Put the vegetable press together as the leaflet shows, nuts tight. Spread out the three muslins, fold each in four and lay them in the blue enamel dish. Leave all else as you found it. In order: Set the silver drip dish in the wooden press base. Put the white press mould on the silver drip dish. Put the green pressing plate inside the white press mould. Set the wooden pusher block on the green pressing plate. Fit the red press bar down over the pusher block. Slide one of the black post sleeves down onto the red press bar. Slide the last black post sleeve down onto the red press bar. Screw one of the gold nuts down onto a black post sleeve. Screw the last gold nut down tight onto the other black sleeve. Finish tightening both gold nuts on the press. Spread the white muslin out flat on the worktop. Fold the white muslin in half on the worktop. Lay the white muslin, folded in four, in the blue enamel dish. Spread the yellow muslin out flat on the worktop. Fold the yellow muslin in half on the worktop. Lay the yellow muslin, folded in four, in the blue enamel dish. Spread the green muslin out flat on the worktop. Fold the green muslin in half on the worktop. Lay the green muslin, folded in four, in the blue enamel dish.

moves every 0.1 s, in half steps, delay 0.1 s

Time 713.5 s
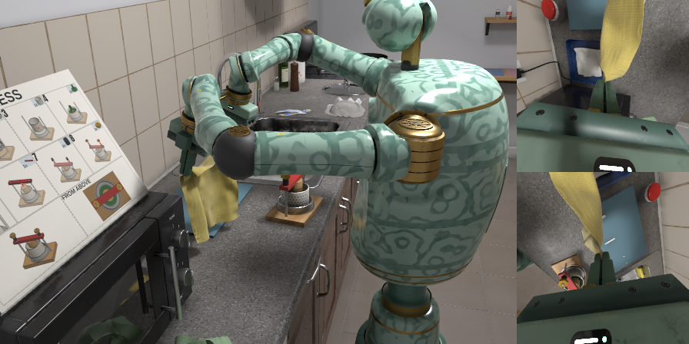C523 R474614573473595516417469547002e531558624 L451619532473595515583531453002e489577456

R506498509
R504498507
R504500507
R506500509
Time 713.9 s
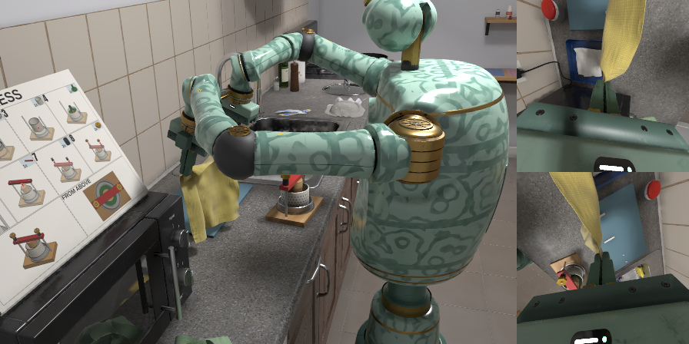C523 R475614575473595516417469547002e532558625 L451619532473595515583531453002e489577456

R506500509
R506498509
R506498507
R506498507
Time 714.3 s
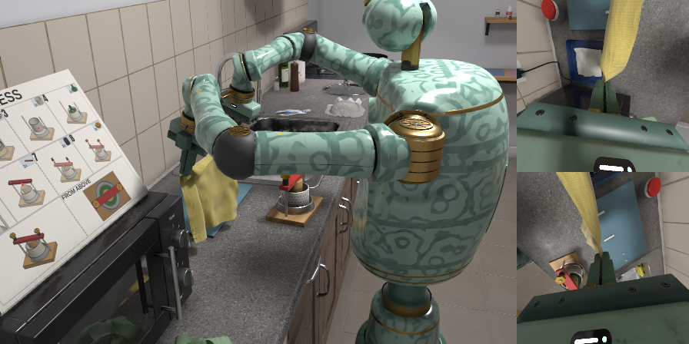C523 R476614576473595516417469547002e533558627 L451619532473595515583531453002e489577456

R506498507
R506500509
R506500509
R506498509
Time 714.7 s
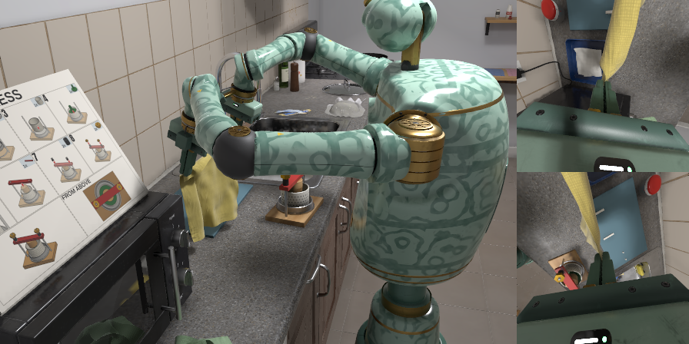C523 R477614578473595516417469547002e534558629 L451619532473595515583531453002e489577456

R504498507
R504498507
R506500509
R506500509
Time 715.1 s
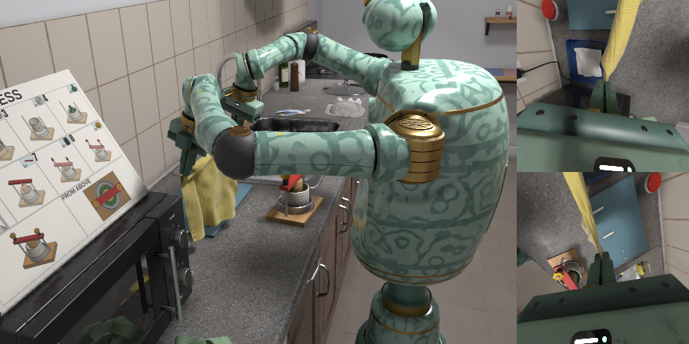C523 R478614580473595516417469547002e535558630 L451619532473595515583531453002e489577456

R506498509
R506498507
R506498509
R499500498
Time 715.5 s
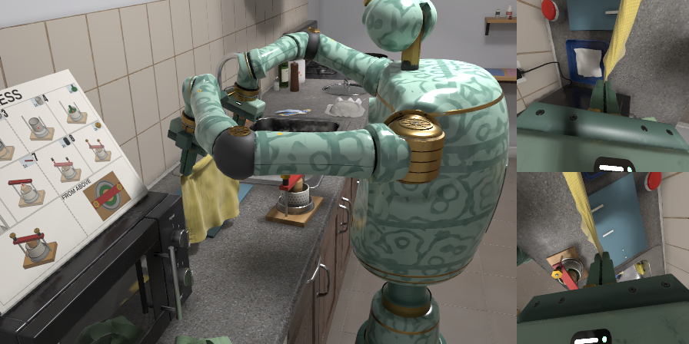C523 R479614581473595516417469547002e537559631 L451619532473595515583531453002e489577456

hold
hold
hold
hold
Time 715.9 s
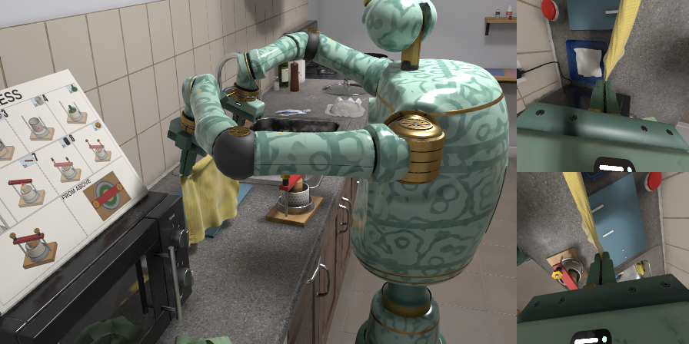C523 R479614581473595516417469547002e536559631 L451619532473595515583531453002e489577456

hold
hold
hold
hold
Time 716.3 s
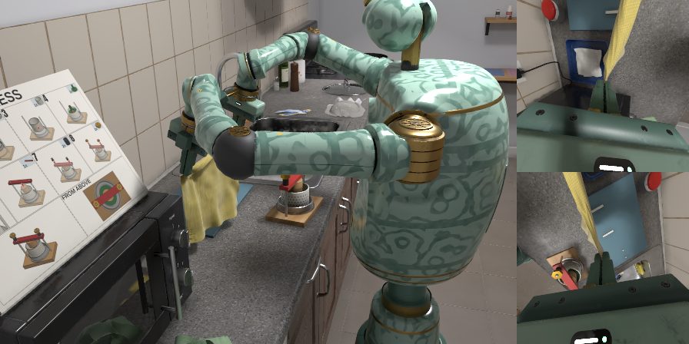C523 R479614581473595516417469547002e536559631 L451619532473595515583531453002e489577456

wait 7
R493508498 L494508500
R486522495501500502500 L487520497501500502500
R483540490 L484536494
R485550483 L485546489501500502500
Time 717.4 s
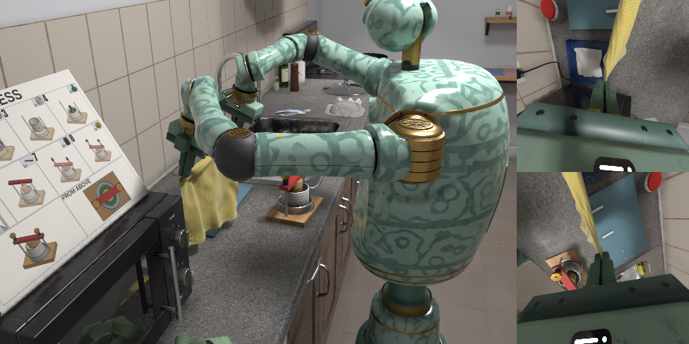C523 R477617580473595516417469547002e535560630 L450621532473595515582531453002e489579456

R507550478 L502550483
R530544473 L520546480
R545538474498500501500 L533540477499500498500
R549536475498500499500 L540538477
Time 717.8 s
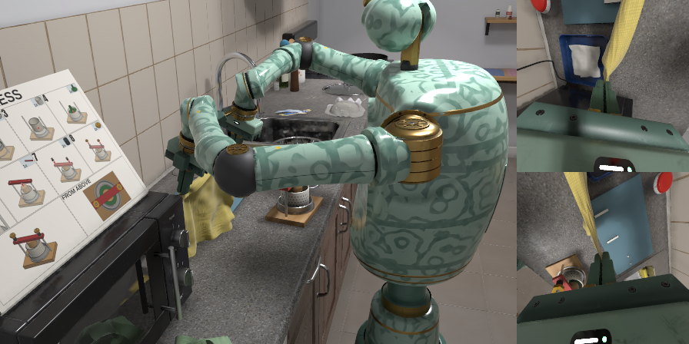C523 R478627576473595516418468547002e532565628 L449632529472595516582532453002e489585452

R547538473497500497500 L540540477499500496500
R545540474497500497500 L540542477497500497500
R545542474498500494500 L540540477497500495500
R547540473498500494500 L540540477497500495500
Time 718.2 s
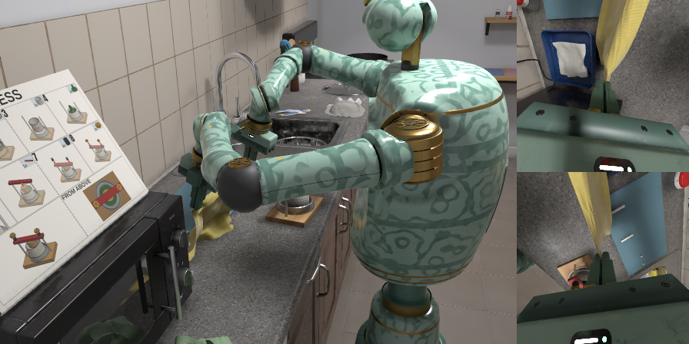C523 R488635571474595514417470547002e531568628 L458640524474595515583530453002e491589446

R547540473497500497500 L540538477
R545540474497500497500 L540538477499500496500
R545542474497500495500 L540540477497500495500
R545540474497500495500 L540540477497500495500
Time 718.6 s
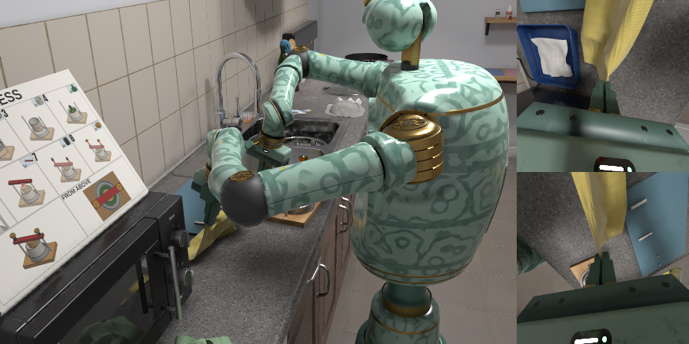C523 R499646564477597512416474548002e528573625 L467650519477596513584526452002e493594440

R545542476497500495500 L540540477497500495500
R545542476496500493500 L540538477496500493500
R545544474496500493500 L540540477496500493500
R545544474496500493500 L539540475496500493500
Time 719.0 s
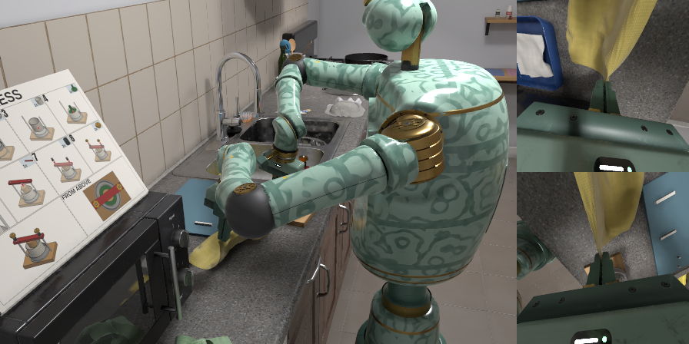C523 R507654560481598510415478549002e526577623 L474657514481598511585522452002e494597437

R543544476496498493500 L540540477496500493500
R541546477496500491500 L540540477496500493500
R540548477495500489500 L538544480494500491500
R538552480493500489500 L536546480493500489500
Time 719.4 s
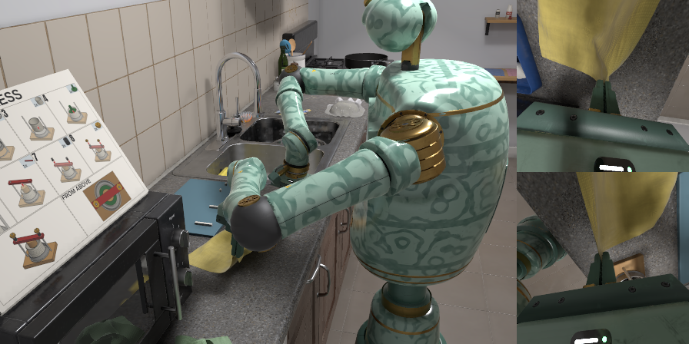C523 R516663554487599507414485549002e523584619 L483666509486599508586516451002e497602434

R535552483494500491500 L534546481493500487500
R533552483494500493500e504552493 L532546481493500487500
R526542487500500500500e500544485 L523538486493500487500
R516530492504500507500 L514530492493500487500
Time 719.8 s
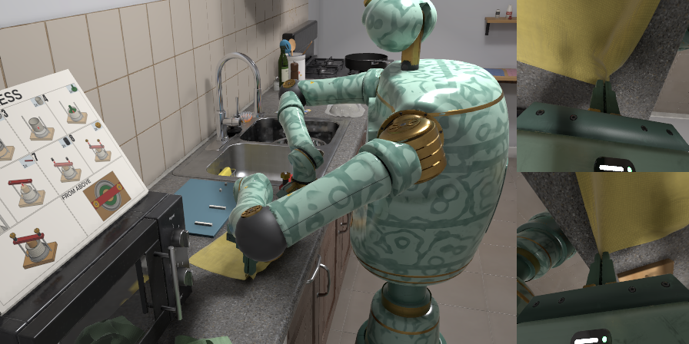C523 R523675550493600503413492549002e523595617 L490676505494600503587506451002e498606433

R507514496504500507500 L507516496
hold
hold
R502502499500500500500
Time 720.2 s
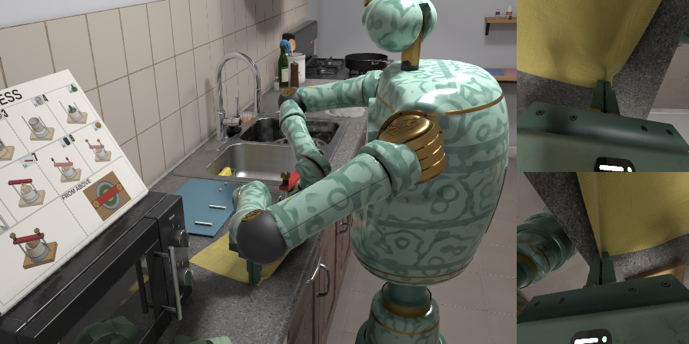C523 R525678549489599506414488549002e522598614 L492680504500600500587500451002e498608435

hold
hold
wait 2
L500502500
L500504500
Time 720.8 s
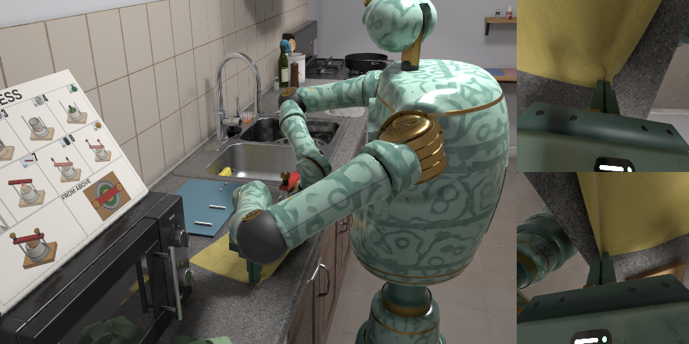C523 R525678549489599506414488549002e522598613 L492680504500600500587500451002e498608435

hold
L500504500
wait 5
L502504499500500500510
L503504497500500500505
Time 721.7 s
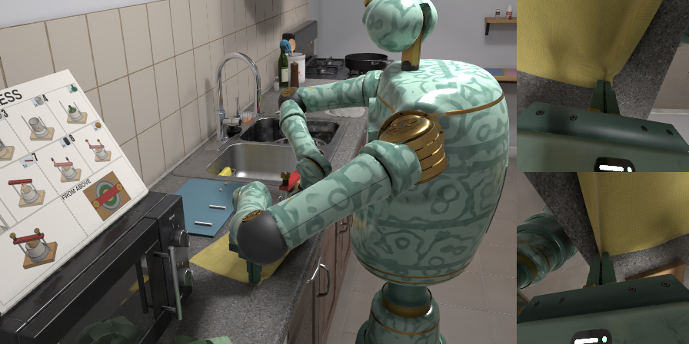C523 R525678549489599506414487549002e522598613 L492681504500600500587500451002e498608435

L505502497
L505502497
L505502497500500500510
L505502497
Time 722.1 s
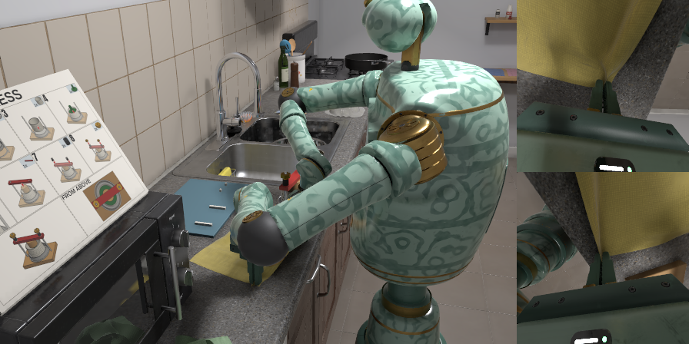C523 R525678549489599506414488549002e522598613 L493681504500600500587500451007e499608434

L505502497500500500505
L507502496
L508502498500500500505
L506504498
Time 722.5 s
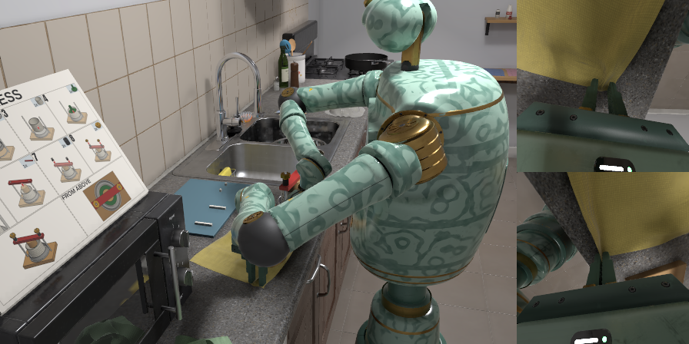C523 R525678549489599506414488549002e522598613 L494681503500600500587500451023e499608433

L505504497499502498504
L507504496
L507504496500500500505
L507504496
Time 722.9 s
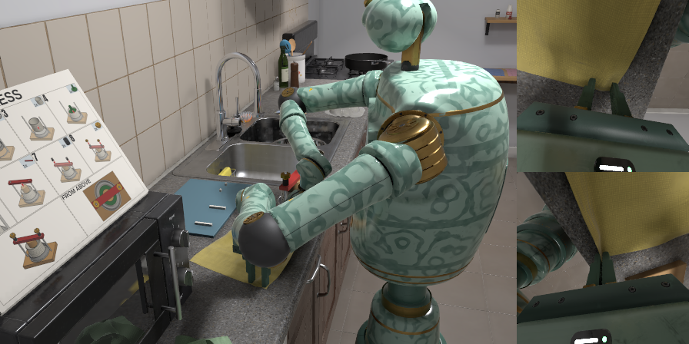C523 R525678549489599506414488549002e522598613 L495681503500600500587500450032e499608433

L507504496500500500505
L507504496
L507504496500500500505
hold
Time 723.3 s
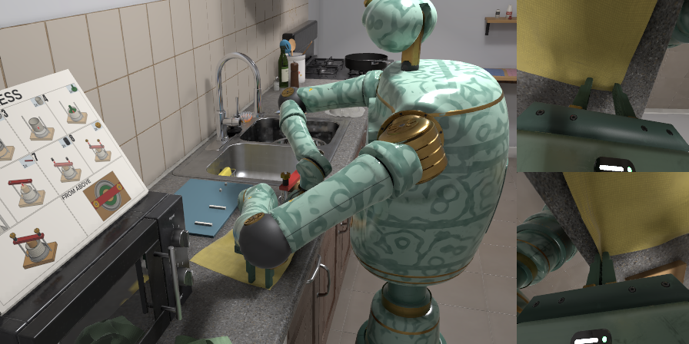C523 R525678549489599506414488549002e522598613 L496681502500600500587500451042e500608432

L505504497
hold
hold
hold
R504504499500500500510
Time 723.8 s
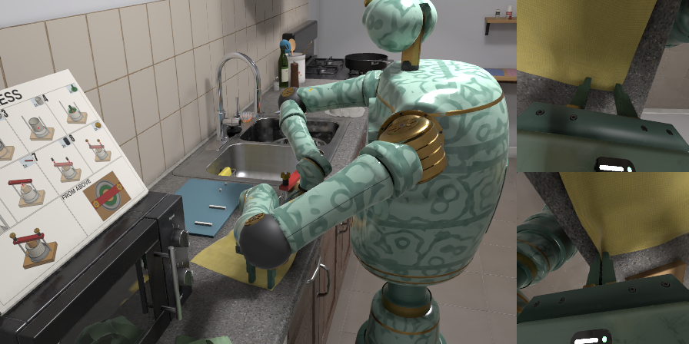C523 R525678549489599506414488549002e522598613 L496681502500600500587500451042e500608432

R508504498500500500507
R509502496
R509498494
R509498494
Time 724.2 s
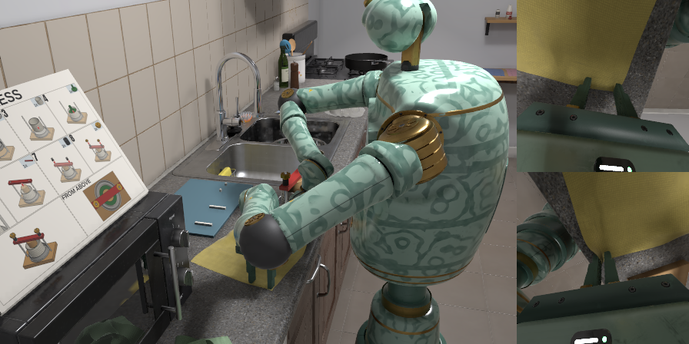C523 R527679548489599506414487549008e522599613 L496681502500600500587500451042e500608432

R509498496500500500506
R507500496
R507500496500500500503
R509500496
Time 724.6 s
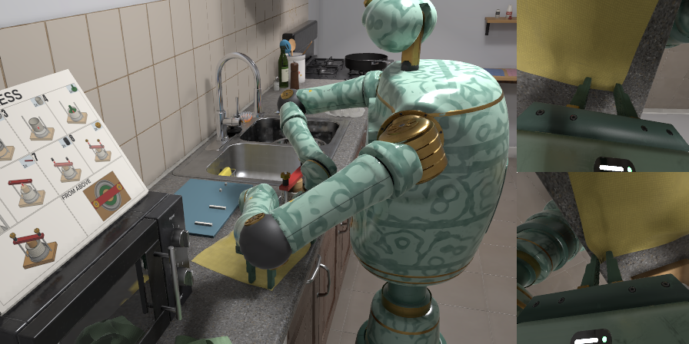C523 R528679547489599506414487549016e522599612 L496681502500600500587500451042e500608432

R509498496500500500504
R509500494
R507500494
R505500497
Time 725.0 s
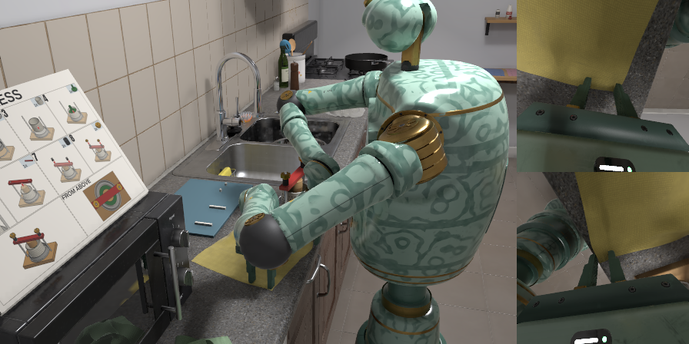C523 R530679546489599506414488549021e521600610 L496681502500600500587500451042e500608432

hold
hold
hold
R495482497498496494503
R490464494497490490505
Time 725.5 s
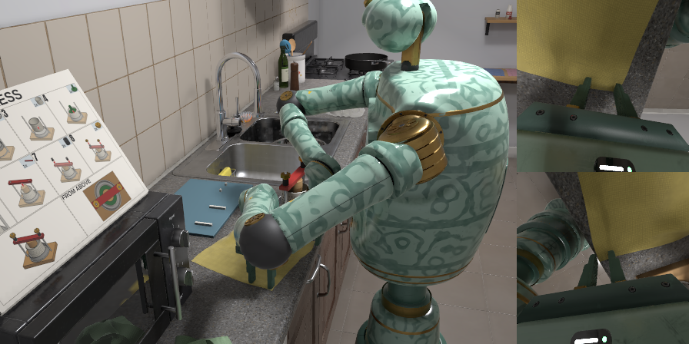C523 R531679546489599506414488549021e521599610 L496681502500600500587500451042e500608432

R480458495496480491500
R472460495496472491500
R464468497498468492500
R462478497499468496504
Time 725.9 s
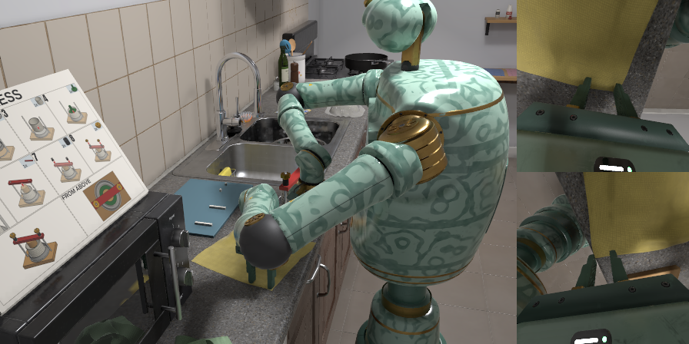C523 R527671545495600502407495537026e521593613 L496681502500600500587500451042e500608432

R459482500499466498500
R457484503499464498500
R453486504499464498500
R454490506501466498503
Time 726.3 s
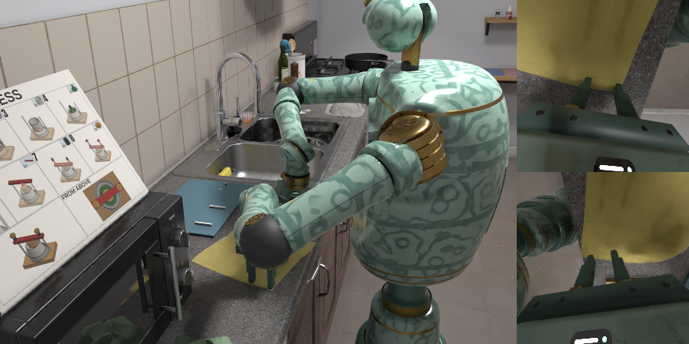C523 R518667545498600501401497513030e521591614 L496681502500600500587500451042e500608432

R454492508499466498500
R455494510499464498500
R455496512499464498500
R456498514499464498500
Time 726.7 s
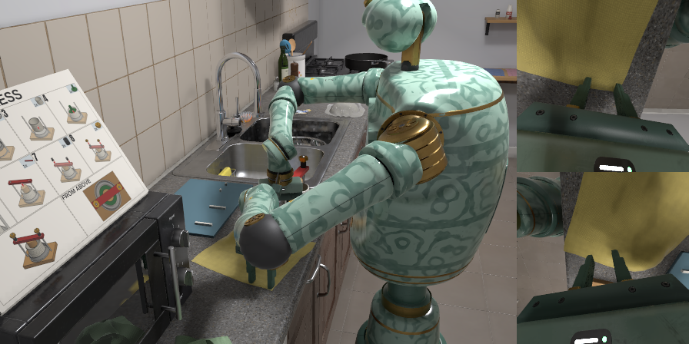C523 R508665547499600500401499487033e522590615 L496681502500600500587500451042e500608432

R458500519500466500500
R459500525500466500503
R459500531501466502500
R460502537501466502500
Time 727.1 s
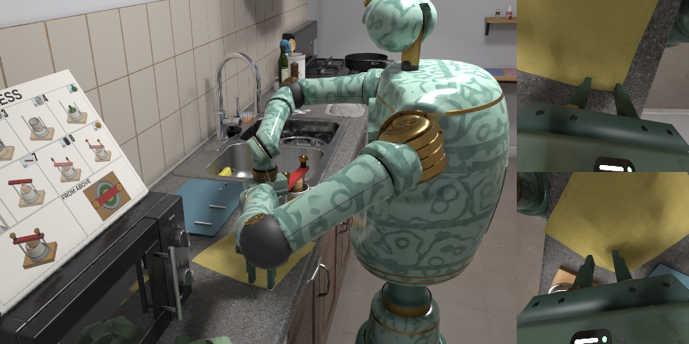C523 R498665551501600500409501459036e523592618 L496681502500600500587500451042e500608432

R462504545500464500500
R465504546500466500500
R471504539501472502500
R478504528501480502500
